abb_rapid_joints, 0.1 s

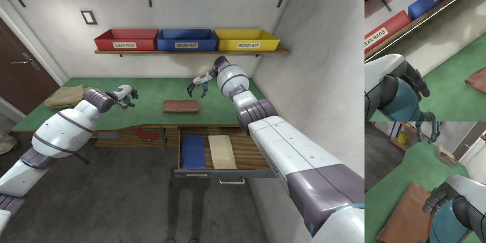R joints 85 10 -26 34 71 -88 -82, 916 -107 923, 0 11 -99, 2 99 11, 62, tips 21 17 153, 30 99 155, 6 100 155. L joints 46 49 -26 109 30 -49 29, 791 306 973, 41 -7 -91, -90 15 -42, 32, tips 22 -32 153, 30 -84 155, 6 -84 154. Torso joints 499. Base. Head 0 49. Camera 182 0 1464, 66 0 -75, 0 -100 0
T_ROB_R: MoveAbsJ [84.7,9.7,-26.4,33.8,70.9,-88.5,-81.8], vmax, fine, tool0;
T_ROB_R: g_MoveTo 61.9;
T_ROB_R: Set_thumb [21.2,17.0,153.4];
T_ROB_R: Set_index [29.8,99.1,154.6];
T_ROB_R: Set_middle [6.0,99.6,154.7];
T_ROB_L: MoveAbsJ [45.5,49.3,-25.8,108.7,30.0,-48.8,29.3], vmax, fine, tool0;
T_ROB_L: g_MoveTo 32.0;
T_ROB_L: Set_thumb [21.5,-31.7,153.0];
T_ROB_L: Set_index [29.6,-83.9,154.7];
T_ROB_L: Set_middle [5.8,-84.1,154.3];
Set_torso [498.8];
Set_base [0.0,0.0,0.0];
Set_head [0.0,48.6];

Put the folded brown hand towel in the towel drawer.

T_ROB_R: MoveAbsJ [84.7,9.2,-21.9,36.9,66.9,-90.3,-80.8], vmax, fine, tool0;
T_ROB_R: g_MoveTo 62.3;
T_ROB_R: Set_thumb [21.4,16.7,153.4];
T_ROB_R: Set_index [29.8,99.3,154.6];
T_ROB_R: Set_middle [6.1,99.6,154.7];
T_ROB_L: MoveAbsJ [45.5,47.5,-22.6,109.6,30.0,-50.5,26.7], vmax, fine, tool0;
T_ROB_L: g_MoveTo 32.4;
T_ROB_L: Set_thumb [21.2,-31.0,152.9];
T_ROB_L: Set_index [29.7,-84.6,154.7];
T_ROB_L: Set_middle [6.0,-84.0,154.0];
Set_torso [480.0];
Set_base [-0.1,0.0,0.0];
